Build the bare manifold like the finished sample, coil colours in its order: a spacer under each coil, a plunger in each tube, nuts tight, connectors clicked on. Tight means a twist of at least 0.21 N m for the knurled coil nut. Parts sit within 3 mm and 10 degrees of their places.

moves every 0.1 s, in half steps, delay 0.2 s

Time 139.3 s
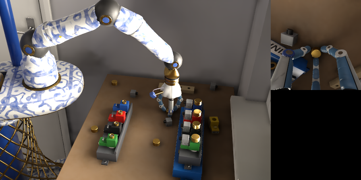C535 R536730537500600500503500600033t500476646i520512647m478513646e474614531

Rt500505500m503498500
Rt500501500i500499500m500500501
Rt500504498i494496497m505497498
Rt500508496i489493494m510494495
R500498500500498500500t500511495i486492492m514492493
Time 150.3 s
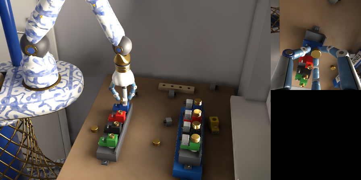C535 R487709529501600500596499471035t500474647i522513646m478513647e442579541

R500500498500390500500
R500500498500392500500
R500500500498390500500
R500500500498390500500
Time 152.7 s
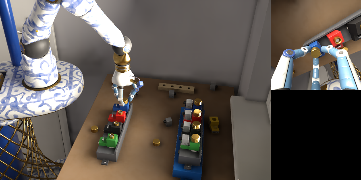C535 R487709529501600500405501470032t500477647i521512646m479512647e437585508

Rm500499500
R500500500500508500500t500504499i498498499m503498499
R500500500502546500500t500509496i493496496m509495495
R500500500502586500500t500513495i488494494m514492493
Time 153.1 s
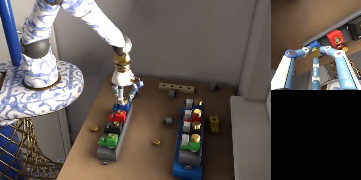C535 R487709529501600500405501470026t500478647i517510647m482510647e437585508

R500500500500604502500t500512495i486493493m514491493
R500498500500610502500m513491493
R500498500502612500500
R498498500502610500500
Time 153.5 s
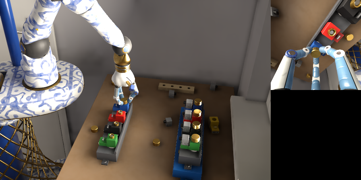C535 R487709529501600500402501521023t500481647i517509646m484510646e438583513

R498498500500610500500
R500498500500612500500
R500498500500612500500
R500498500502612500500
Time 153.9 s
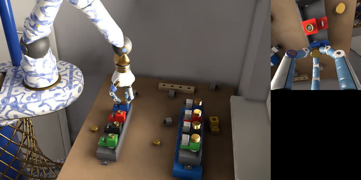C535 R487709529501600500449500586023t500481647i517509646m484510646e439581520

R500498500502610500500
R500498500502610501500
R500498500502612501500
R500498500500610500500
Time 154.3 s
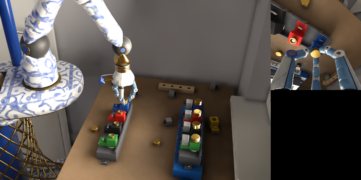C535 R487709529501600500528500596023t500481647i517509646m483510646e440579527

R499498502500610500500
R499498502502610500500i486494493m512490493
R500498500502610500500
R500498500502612500500
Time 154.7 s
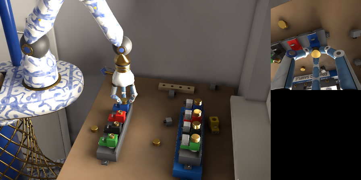C535 R487709529501600500593499536023t500481647i517509646m483510647e441578534

R500498500500612502500
R498498500500612502500
R498498500502610500500
R498498500502610500500
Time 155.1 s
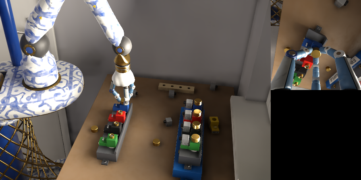C535 R487709529501600500594499466023t500481647i516510646m483510647e442579539

R498498500500610500500
R499498502500610500500
R498498500500610500500
R498498500502610501500
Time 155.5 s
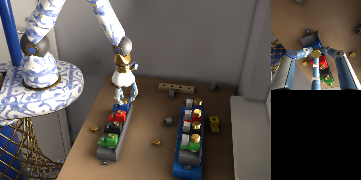C535 R487709529501600500539500408023t500481646i516510646m483510647e443579544

R499498502502612501500
R498498500500610500500
R498498500500610500500
R499498502500612502500
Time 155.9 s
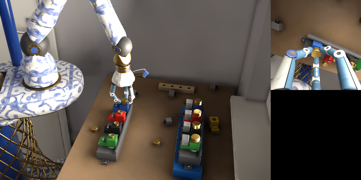C535 R487709529501600501459501409023t500481646i517510646m483510647e444580550

R499498502500610502500
R497498503500610502500e504508530
R497498503500612502500
R499500502502612501500
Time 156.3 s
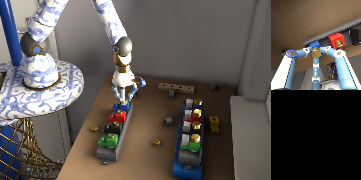C535 R487709529501600500406501467023t500481647i517510646m483510647e446582557

R499500502500610502500
R497500503500604502500e512528563
R499500502500566500500
R499498502500524500500
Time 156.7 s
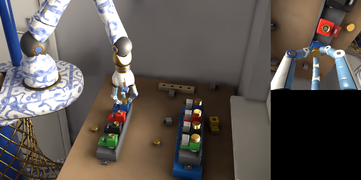C535 R487709529501600500411501546023t500481647i517510646m484510646e447584564

Ri485495493m512492494
hold
Rt500508496i489496495m509494495e501504506
Rt500503499i496498499m503498499
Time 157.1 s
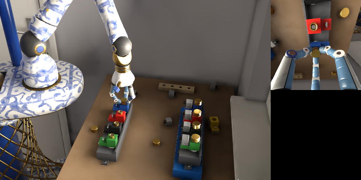C535 R487709529501600500429501571023t500480647i517509646m484509646e448587571

Rt500499500i501500500m499500500e503508512
R499500502t500499500m499501500
R499500502500490500500t500499500i501501500m498501500e503508512
R498500500500454500500t500498500i502502500
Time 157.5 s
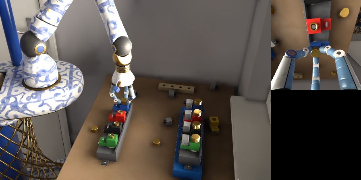C535 R487709529501600500429501571025t500479647i518510647m483510647e448588572

R500500500500414500500t500496500i504503500m496502500
R500500500500392500500t500496499
R500500498500390498500t500498499i502501500m497502500e489476451
R500500498498390499500
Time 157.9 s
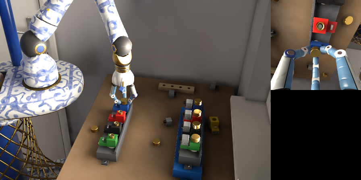C535 R487709529501600500410501544030t500476647i520511647m481511647e448587571

R500498498498390499500
R500498500500390500500
R500498500500390500500
R502500500500390498500
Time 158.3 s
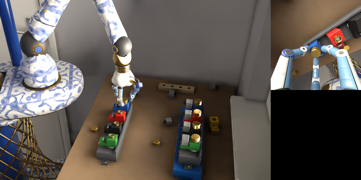C535 R487709529501600500406501465036t500474646i522513647m478513647e446583562

R500500500500390498500
R500498500500390500500
R500498500500390500500
R500498500500390500500
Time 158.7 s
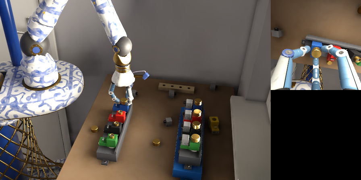C535 R487709529501600500461500408036t500474646i522512647m478513647e445581554

R500500498500390498500
R500500500500390498500
R500500500500390500500
R500498500498390500500
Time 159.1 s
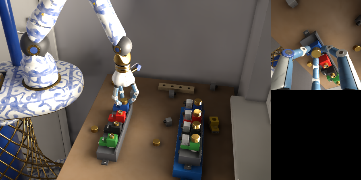C535 R487709529501600500541500409036t500474646i522512647m478513647e444579548

R500498500498392500500
R500500500500390500500
R500500498500390500500
R500500498500390500500
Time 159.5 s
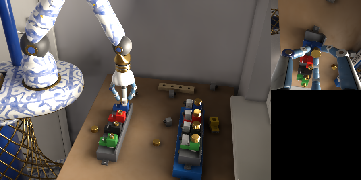C535 R487709529501600500594499467036t500474646i522512647m478513647e442579542

R500498500500392500500
R500498500500392500500
R500500500500390498500
R500500500500390498500
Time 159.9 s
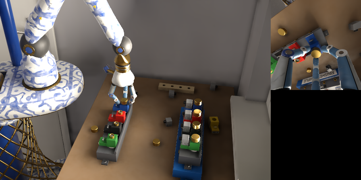C535 R487709529500600500589500546036t500474646i522512647m478513647e441578536

R500500500498390500500
R500500500498390500500
R500500500498390500500
R500500500500392500500
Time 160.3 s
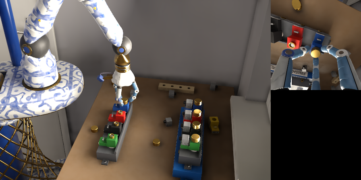C535 R487709529501600500528500596036t500474646i522512647m478513647e440579530

R500500498500392500500
R500500498500392500500
R500500500500388500500
R500500500500388498500
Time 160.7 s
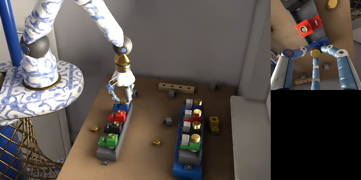C535 R487709529500600500450500586036t500474646i522512647m478513647e439580524

R500500500500390498500
R498500500498392500500e493514458
R500500500498398500500e491524440
R501500498500436500500
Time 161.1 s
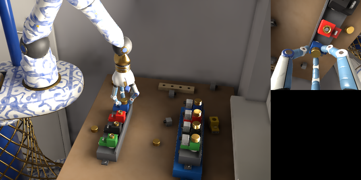C535 R487709529501600500402501522036t500474646i522512647m478513647e438582517

R501498498502476500500
hold
hold
R500500500500502500500t500503500i497499500m503498500e500502494
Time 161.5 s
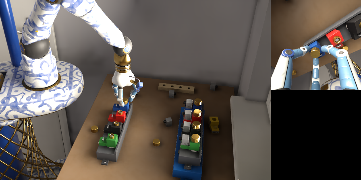C535 R487709529500600500404501473036t500474646i522512647m478513647e437585509

Rt500505500i496498500m505497500e499504490
Ri496498500e499506488
Rt500505500i496497500m505497500
Rt500505500i496497500m501499499
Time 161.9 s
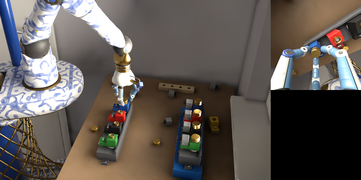C535 R487709529501600500404501473031t500476646i520512647m480512647e437585508

R500500500500508500500t500501500i495497500
R498500500500546500500t500503499i496498498m506497498
R498500500500586500500t500506496i491496495m511493495
R500500502500606500500t500509496i490496494m513492494
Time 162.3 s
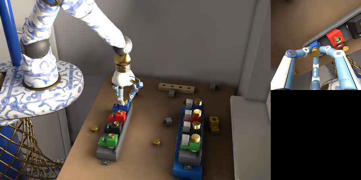C535 R487709529501600500403501475026t500479647i517510647m481511647e437586507

R500500500500610500500t500510496i488495494m512492494
R500498500502610500500t500511495i487495493m513491493
R500498500502612500500i486494493
R500498500500610500500m513490493
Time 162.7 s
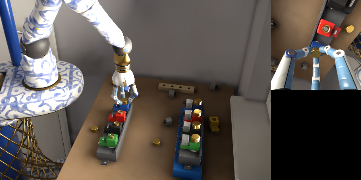C535 R487709529501600500410500544023t500480646i517509646m483510647e438583514

R500498500500610500500
R500498500500610500500
R500498500500612502500
R500498500502610501500
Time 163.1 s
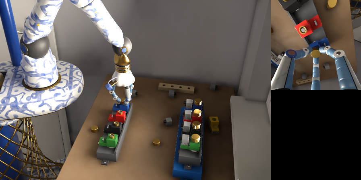C535 R487709529501600500470500595023t500480646i517509646m483510647e439580522

R500498500502610500500
R500498500500610500500
R500498500500610502500
R500498500500612500500
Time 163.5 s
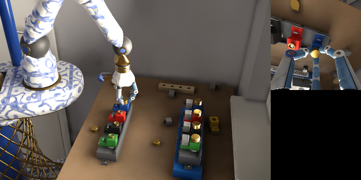C535 R487709529501600501549499587023t500480646i517509646m483510647e440579528

R500498500500612500500
R500498500502610500500
R500498500502610500500
R498498500502610500500
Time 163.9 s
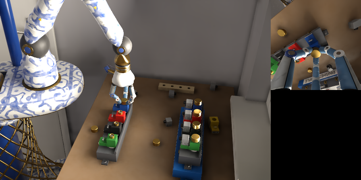C535 R487709529501600500597499524023t500480646i517509646m483510647e441579534

R498498500500610502500i486495494m513489493
R498498500500612502500
R498498500502610500500
R498498500502610500500
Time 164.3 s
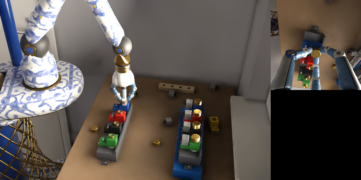C535 R487709529501600500584499445023t500480646i517509646m483510647e442579540

R498498500500610502500
R498498500500610502500
R499498502500610500500
R499498502500610500500
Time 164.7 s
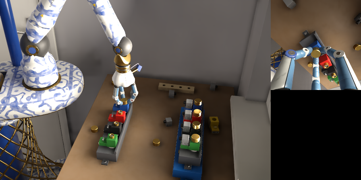C535 R487709529501600500518500402023t500480646i516510646m483510647e443579546

R499498502502608501500
R499498502502610501500
R497498503500610500500
R497498503500610500500
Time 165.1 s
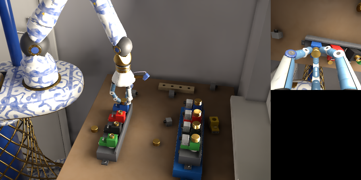C535 R487709529501600500440501420023t500481646i516510646m483510647e445580552

R499498502500610502500
R499500502500610502500
R499500502500610502500
R499498502500608502500
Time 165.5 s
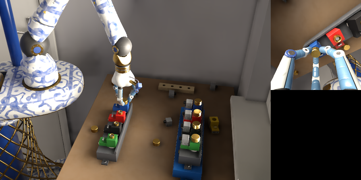C535 R487709529501600500401501488023t500480646i517509647m483510647e446582559

R499500502500604502500e513528559
R499500502500566500500
R500498502500524500500e504512524
hold
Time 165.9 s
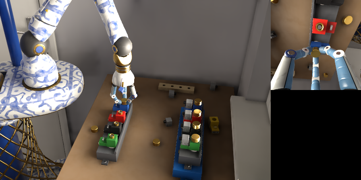C535 R487709529500600500422500562023t500480646i516509646m483509647e448586569

hold
R499500502500500500500t500508497i489496495m510493495
Rt500503499i496498498m503498498e501506510
Rt500499500i501500500m499500500
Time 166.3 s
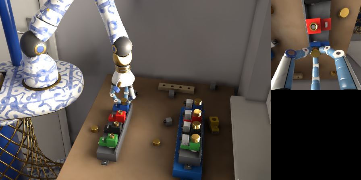C535 R487709529501600500429500571023t500480646i517509646m483509647e449588572

R500500502500490500500t500499500i501501500m499501500e503506512
R500500500500452500500t500498500i501502500m498501500e499496494
R500500500500412500500i501502500m498501500
R498500500500390500500t500497500i503502500m497502500
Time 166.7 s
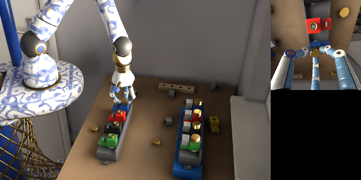C535 R487709529501600500428501569026t500478647i519509647m482510647e449589574

R500500500498386499500t500497499e488474452
R500500500498388499500t500499500m498501500
R500498498500390498500i502501500m498502500
R500500500500386498500
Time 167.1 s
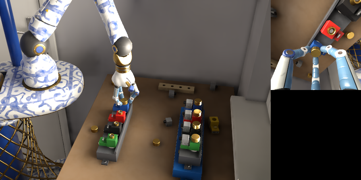C535 R487709529500600500400500504032t500475647i521512647m480511647e447585566

R500500500500388498500
R500498500500388500500t500499500
R500498500500390500500
R500500498498388500500
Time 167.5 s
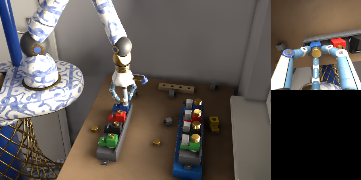C535 R487710529501600500430501429035t500475647i522513647m478513647e446582557

R500500500500390500500
R500498500500388500500
R500498500500388498500
R500498500500390498500
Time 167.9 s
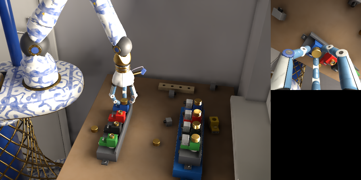C535 R487709529500600500504500400036t500474647i523513647m478513647e444580551

R500500498500388500500
R500500498498388500500
R500500500498388500500
R500498500500390500500
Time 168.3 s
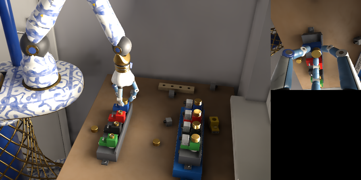C535 R487709529501600500576499435036t500474647i523513647m478513647e443579544

R500498500500390500500
R500500500498388500500
R500500500498396500500
R500500500500434500500
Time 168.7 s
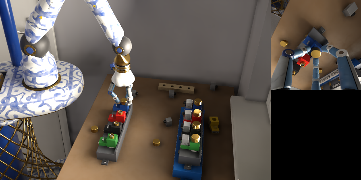C535 R487709529501600500599499512036t500474647i523513647m478513647e442579538

R500500500500476500500
R500500500
hold
Rt500503500i497498500m503498500
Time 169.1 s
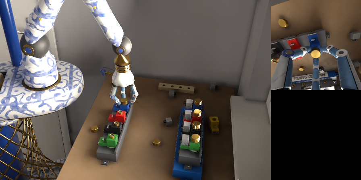C535 R487709529501600500581499558036t500474647i523513647m478513647e441579535

Rt500505500i495497500m505497500
Rt500505500
Rt500505500i495497500m505497500
Rt500503500i495497500m501499500
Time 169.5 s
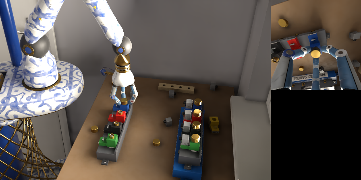C535 R487709529501600500582499558031t500476647i521512647m480512647e441579535

Rt500501500i498499499m502498499
R500500500500508500500t500508496i489494494m512493494
R500500500502544500500t500514493i482490489m520488489
R500500500502584500500t500515493i481490489m520488489
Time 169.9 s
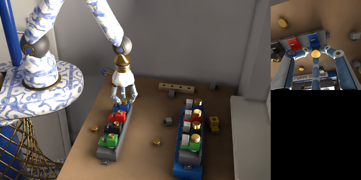C535 R487709529501600500582499558026t500479647i518510648m481511648e441579535

R500498500500606500500t500515493i480490489m520487488
R500498500500610500500t500517492i478490487m522485486
R500498500502612500500t500518491i476488485m524483484
R498498500502610500500t500519490i475488484m525483483
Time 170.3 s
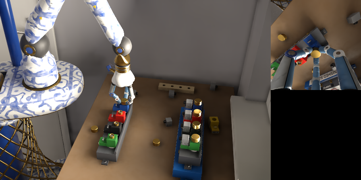C535 R487709529501600500599499511023t500481646i517508646m483511647e442579539

R498498500502608501500
R498498500502610501500m524482483
R498498500500610500500
R498498500500610500500
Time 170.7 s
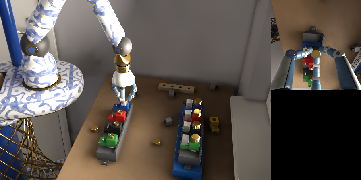C535 R487710529501600500576499435023t500481646i517508646m484512647e443579544

R498498500502608500500
R496498501502608500500i474489484m524481483
R497498503500608502500
R497498503500610502500
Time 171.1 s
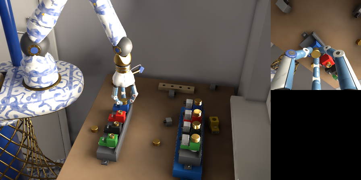C535 R487709529501600500505500400022t500481646i517508646m484512646e444580550

R497498503500610500500
R497500503502610500500
R497500503502608501500i473490484m523480483
R497498503502608501500
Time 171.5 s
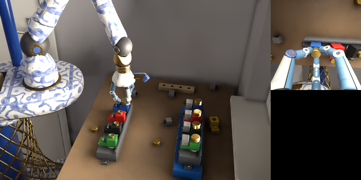C535 R487709529501600500431500428022t500481646i517508646m484511646e446582557

R497498505500600502500
R497500505500592502500
R497500505500584500500
R499500504500574500500i472492484m523481483
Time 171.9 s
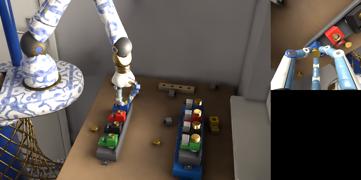C535 R487709528501600500400501505023t500481646i517508646m483511646e448585566

R499498504500564502500
R499500504500556502500
R499500502500552500500e505516528
R499500502502550500500i471493484m521482485e509524541
